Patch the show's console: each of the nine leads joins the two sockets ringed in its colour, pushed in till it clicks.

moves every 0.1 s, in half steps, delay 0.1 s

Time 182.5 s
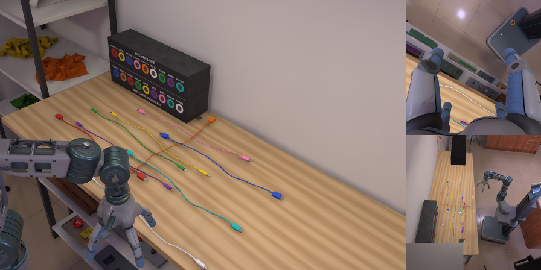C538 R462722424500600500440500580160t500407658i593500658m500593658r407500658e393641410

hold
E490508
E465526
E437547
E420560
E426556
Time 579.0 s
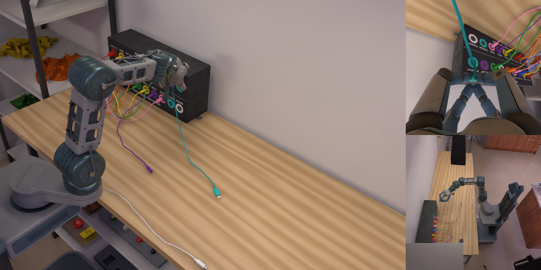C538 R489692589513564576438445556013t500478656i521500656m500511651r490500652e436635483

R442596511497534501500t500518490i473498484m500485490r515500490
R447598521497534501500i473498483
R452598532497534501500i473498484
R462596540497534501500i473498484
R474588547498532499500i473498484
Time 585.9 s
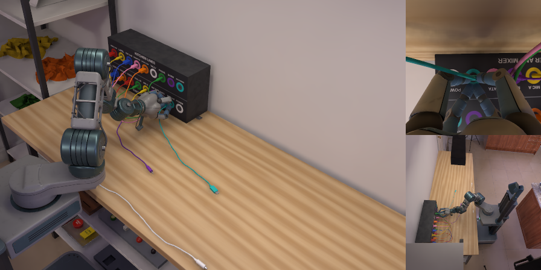C538 R478736610559534573462432562009t500481655i521500657m500508651r492500651e425653536

R500500500t500497500i499500498m500512504r488500504
R502500501t500491502i508500501m500520507r480500507
Rt500491503i509500501m500518506r482500506
Rt500492502i508500501
Rt500497500i504500500
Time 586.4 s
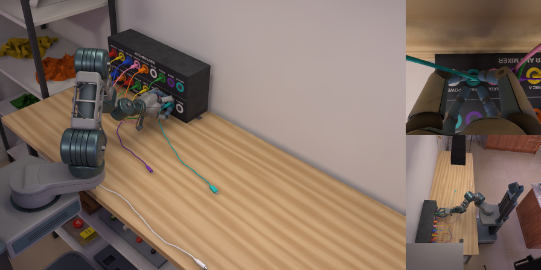C538 R478736610559535573462432563033t500473657i527500657m500524657r476500656e425653536

Rt500501500i500500499r497500501
Ri499500500r497500501
Rt500501500i499500500
R500498500r496500501
R496496495
R490492489499500502500
R486484484494500506500r499500500
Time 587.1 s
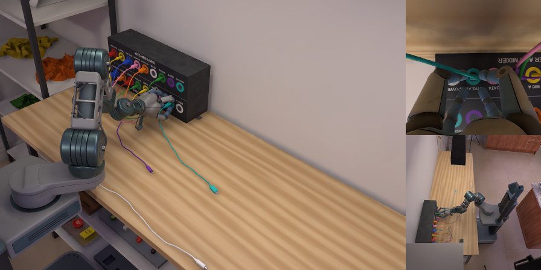C538 R477736609559535573462432563039t500471658i529500657m500529658r470500658e425652535

R485478479488500509500r501500500
R482474475482500515500
R479470473477500519500
R473466464473496521500
R469466451471490520500t500501500m500499500r502500500
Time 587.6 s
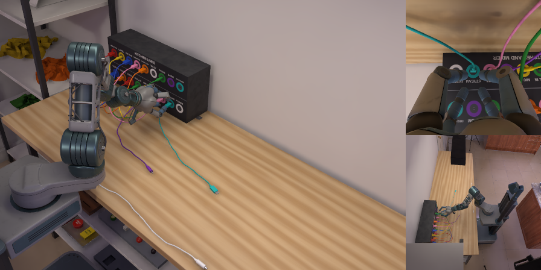C538 R472729603553552567470438572039t500471658i529500657m500529658r471500658e425641521

R466468432473480517500t500504499i495500499m500494498r506500498
R465472420477474514500t500502500i498500500m500498500r502500500
R464474410482470510500t500504499i494500498m500493498r507500498
R462478404486468508500t500499500i501500500m500501500r499500500
R462478402486466508500t500503499i496500499m500497499r504500499
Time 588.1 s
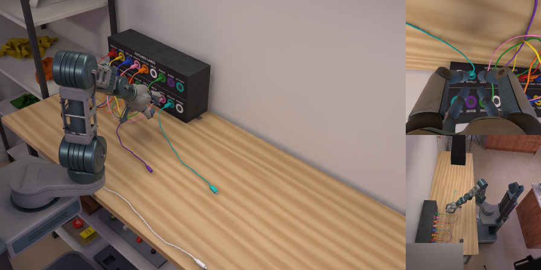C538 R463723586535569563463448577032t500474657i526500657m500525657r475500657e426633490

R462480402485466505500t500499501i503500501m500502501r498500501e492500383
R462482404486466503500t500503499i496500499m500495499r505500499
R461484403486464503500t500500501i500500501m500501501r499500501
R461490415486464503500t500503499i496500499m500496499r505500499
R464498421487464502500t500499501i501500501m500503501r497500501
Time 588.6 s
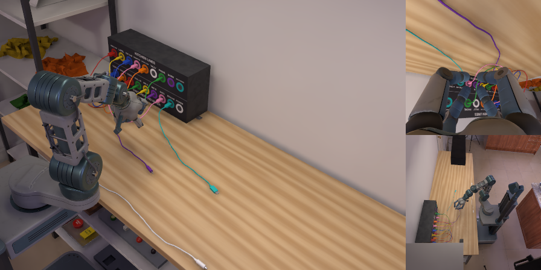C538 R450717558511578561440456567028t500476657i524500656m500523657r477500657e422633460

R467502428490464501500i501500501
R468508434493462500500m500503501
R468512438495462501500e488494481
R467516440495462501500
R466516441494464501500
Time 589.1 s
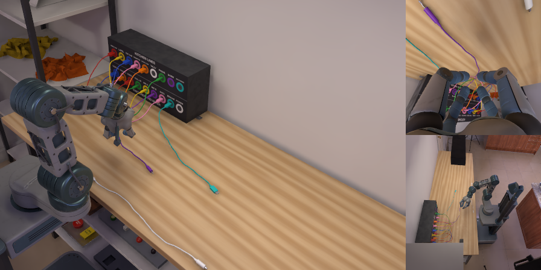C538 R440719540491583556420461546030t500475658i525500657m500525657r475500657e415633449

R470516446494464499500
R470518446494462499500
R467516442496462500500
R468516445496464500500
R468518445496464500500
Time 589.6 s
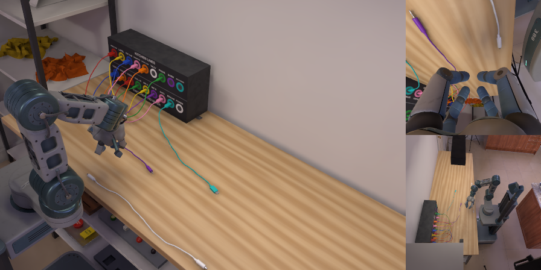C538 R431723524475585546409463518031t500475658i525500657m500525657r475500657e412633447

R468520445495464497500
R469522448495464497500
R471524456497470498500
R475528468497478498500
R483528485498486499500
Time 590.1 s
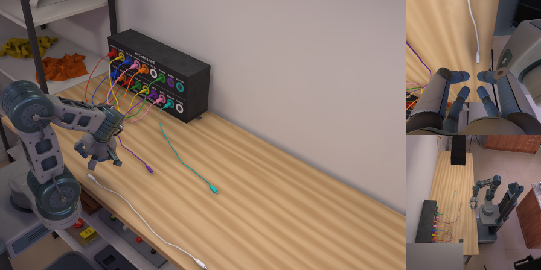C538 R422729511465587534407466491031t500475658i525500657m500525657r475500657e410633445

R489524498e506502513
R495514504e503504511
Re497502505
hold
R500500500
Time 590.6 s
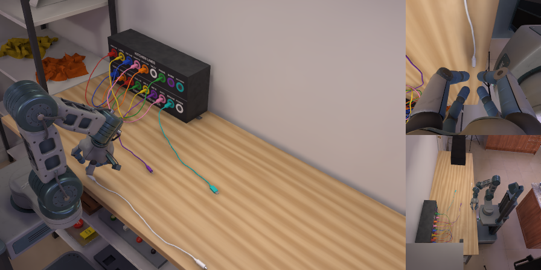C538 R420733510463587532407466487031t500475658i525500657m500525657r475500657e412633446

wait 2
R499512502
R495526504
R492538505
R492548505
R495548501
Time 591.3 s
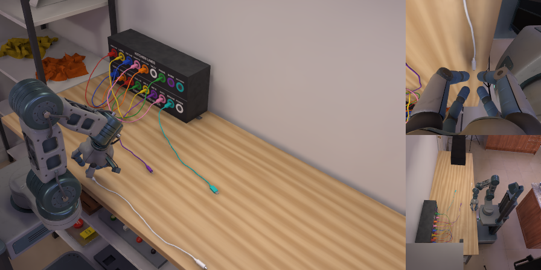C538 R419738511463587532407466487031t500475658i525500657m500525657r475500657e415633449

R497542501
R500530500
R500518500e505506508
R500508500e496508500
hold
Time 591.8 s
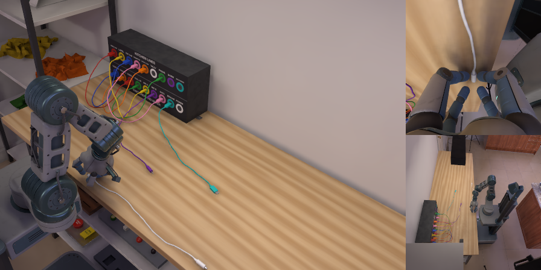C538 R418748511463587532407465487031t500475658i525500657m500525657r475500657e421635455

hold
hold
R498500499
R499498497t500498500i501500501
R500498496
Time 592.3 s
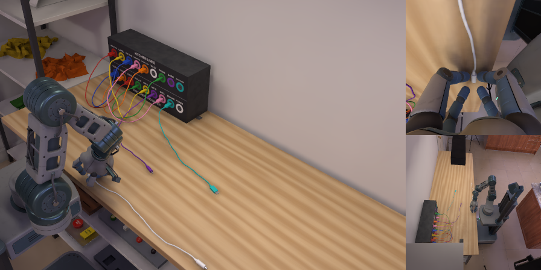C538 R418748511464587532407466487030t500476657i524500657m500525657r475500657e420635455

R503500495e493504496
hold
Rt500501500i501500500
hold
Rt500504500i495500500m500495500r505500500
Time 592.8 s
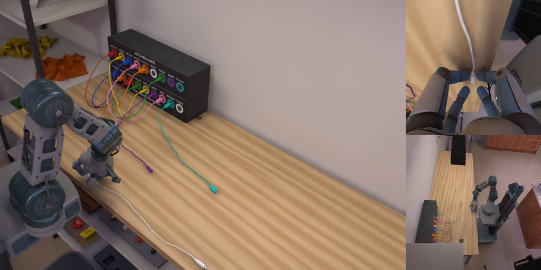C538 R419748510463587532407466487031t500475657i524500658m500525657r475500657e419636454

Rt500504500
Rt500504500i495500500m500495500r505500500
Rt500504500i495500500m500495500r505500500
R500498500t500504500i495500500m500495500r505500500
Rt500504500i495500500m500495500r505500500
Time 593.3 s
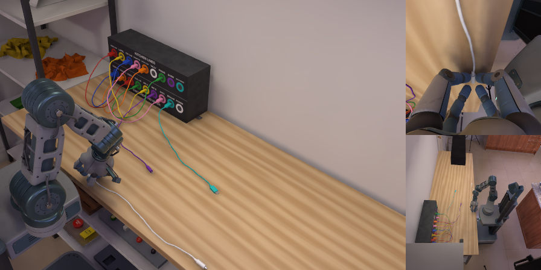C538 R419748511463587532407466487021t500480657i519500658m500520657r480500657e419636454

Rt500504500i494500500m500495500r505500500
Rt500505500i494500500m500495500r505500500
Rt500505500i494500500m500495500r505500500
Rt500505500i493500499m500495500r505500500
Rt500501500i493500499m500494500r506500500
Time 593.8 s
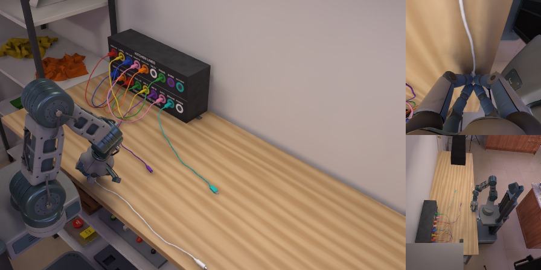C538 R419748510463587532407466487008t500485658i513500659m500513658r487500658e419636454

Rt500503499i495500498m500497499r503500499
Rt500509495i486500492m500488493r512500493
R499502502t500516491i476500485m500478486r521500486
Rt500520488i469500479m500472481r527500481
Rm500474481
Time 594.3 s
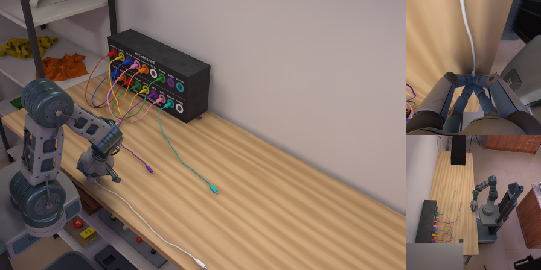C538 R419748510463587532407466487005t500486658i512500659m500510658r491500658e419636454

hold
hold
Re494506499
hold
hold
Rt500518490i473500482m500478486r521500486
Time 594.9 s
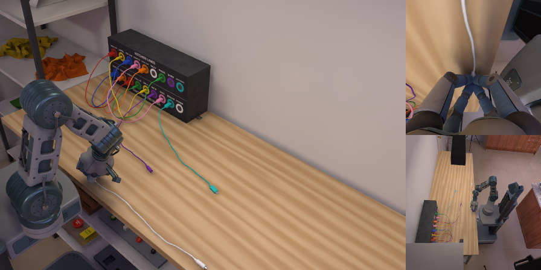C538 R419748510463587532407466487004t500486658i512500659m500509657r492500657e418636453

R500502500t500516491i476500485m500480488r519500488
Rt500518490i473500483m500478486r521500486
Rt500516491i476500485m500480488r519500488
Rt500518490i473500483m500478486r521500486
Rt500519488i471500480m500475483r524500483
Rt500520488i470500479m500474482r525500483
hold
